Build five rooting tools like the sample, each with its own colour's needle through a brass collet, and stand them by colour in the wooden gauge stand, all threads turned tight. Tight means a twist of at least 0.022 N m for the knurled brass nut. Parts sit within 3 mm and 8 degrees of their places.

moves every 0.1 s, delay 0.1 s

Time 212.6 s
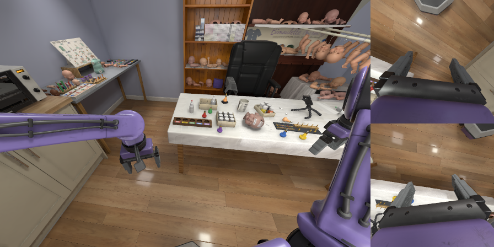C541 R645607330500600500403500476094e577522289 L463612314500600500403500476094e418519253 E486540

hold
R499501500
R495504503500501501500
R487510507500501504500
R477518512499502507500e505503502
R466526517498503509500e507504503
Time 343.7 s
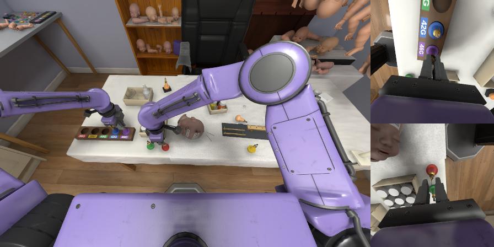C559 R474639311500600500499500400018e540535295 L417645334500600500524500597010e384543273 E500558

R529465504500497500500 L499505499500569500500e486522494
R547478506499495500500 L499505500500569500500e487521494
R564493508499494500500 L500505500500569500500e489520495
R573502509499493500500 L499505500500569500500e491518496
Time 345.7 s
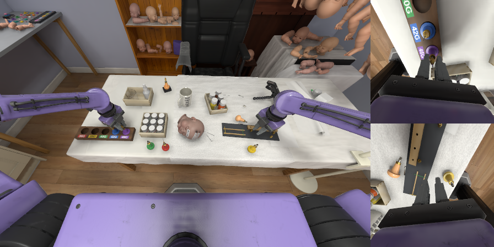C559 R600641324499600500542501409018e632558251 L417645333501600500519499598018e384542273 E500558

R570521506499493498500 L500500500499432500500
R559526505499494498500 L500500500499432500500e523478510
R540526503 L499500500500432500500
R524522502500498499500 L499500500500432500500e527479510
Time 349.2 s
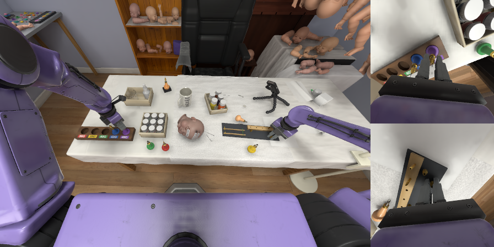C559 R624663325500600500549500413010e633564254 L417645333500600500576500435018e436522288 E500558

R500500500 L500501500500524500500
R500499500 L500502500500546500500
R500493500 L500503500500562500500
R497486500500501500500 L499504500500567500500e469502495
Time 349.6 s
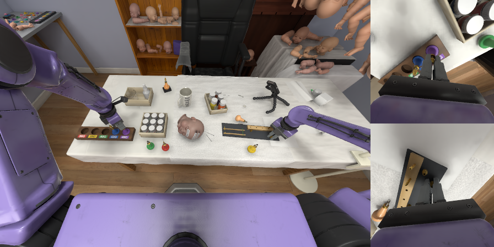C559 R624662325500600500549500413010e633565253 L417645333500600500550500413010e431521288 E500558

R489478499500503500500 L499505500500569500500e467504495
R479472498499505500500e503503488 L499506500500569500500e467505495
R462470497499508500500 L500506500500569500500e468507495
R448472495499511500500 L500506500500569500500
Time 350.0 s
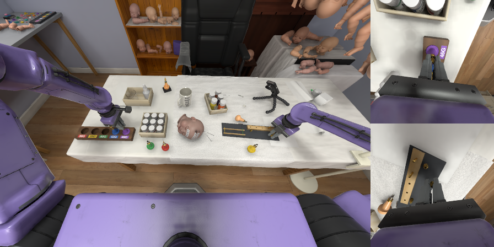C559 R619654325500600501546500411010e633565250 L417645334500600500469500405010e419522286 E500558

R434477494499513500500 L499507500499569500500
R427482493500515500500 L499507499499569499500
R422485492500516500500e480460534 L499507499499569499500
R420487492500517501500e475462538 L499506499499569499500
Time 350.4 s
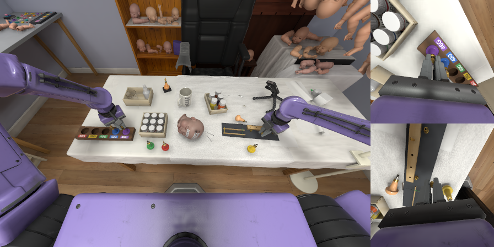C559 R597646323501600500530500405010e629553257 L417645334500600500408500460010e408525282 E500558

R420487492499517501500e468463542 L499507499500569500500
R420487492499517501500e461464544 L499507500500569500500
R420487492500517501500e455466543 L499507500500569500500
R419487492500517501500e449468541 L499507500499569500500
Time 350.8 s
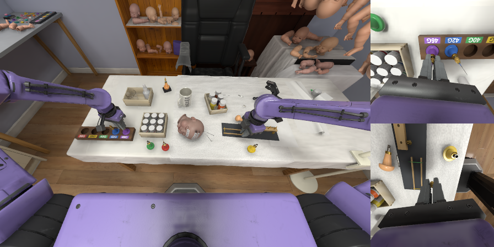C559 R573642321501600500512500401010e620543269 L417645334500600501406500533010e399529279 E500558

R419487493500517502500e444471538 L499507499499569500500
R419487493500517502500e439475534 L499506499500569500500
R419487493500516502500e437478529 L499506499500569500500
R419487492500516501500e434482524 L499506499500569500500
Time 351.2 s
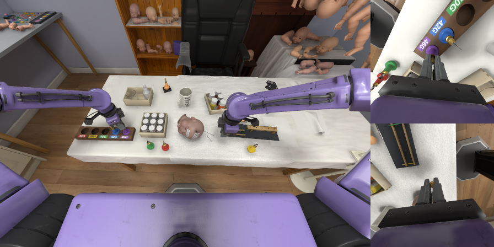C559 R545637318501600500491501400010e601532283 L417646334500600500462500593011e389537276 E500558

R419487492499516501500e433486519 L499505500499569500500
R419487492499517501500e433490514 L499505500499569500500
R418487492500517502500e434493508 L499505500499569500500
R418487492500517502500e435497504 L499505499500569499500
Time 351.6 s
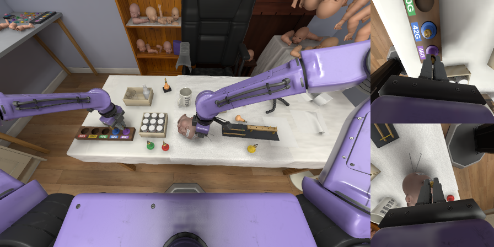C559 R514632315502600500468500405010e571525291 L417646334500600500554500584010e381547272 E500558

R420489492500516501500e436501501 L499505499500569499500
R425492492500515501500e439505499 L499505500500569499500
R435499493500513501500 L499505500500569500500
R449505495500510502500 L499505500500565500500
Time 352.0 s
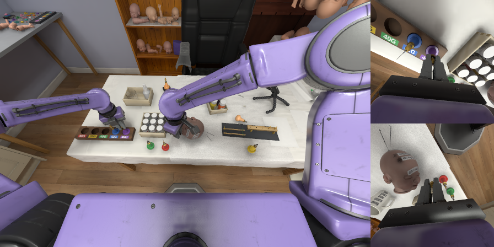C559 R490628312502600500452501412010e554525291 L417646334500600500597500526010e378552271 E500558

R466510497500507502500 L499505499500545500500
R480511499 L499505500500523500500
R491508500
L500504500499501500510
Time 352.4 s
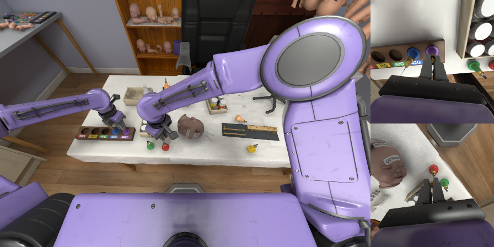C559 R476631311501600500444501417010e541529291 L417646334500600501594500466010e377555269 E500558

L500502499
L500498500500500500500
L500495500
hold
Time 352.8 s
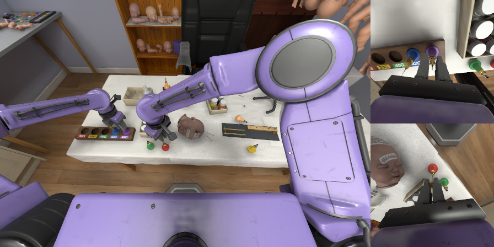C559 R475632311500600500444500417010e541529290 L417646333500600500594500465020e377555269 E500558

hold
hold
hold
R499506499 L500500500500476500500
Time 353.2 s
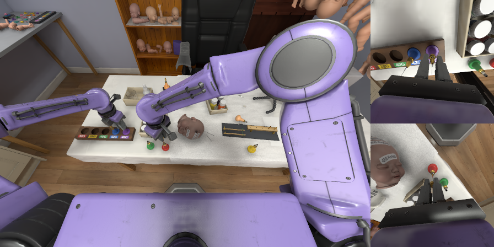C559 R475632311500600500444500417010e541529290 L417645333500600500594500465020e377555269 E500558

R499513499 L500499500500451500500e504491502
R499522499 L500499500500433500500
R500526500 L500500500499430500500e507487504
R500526500e496516510 L500500500499429500500
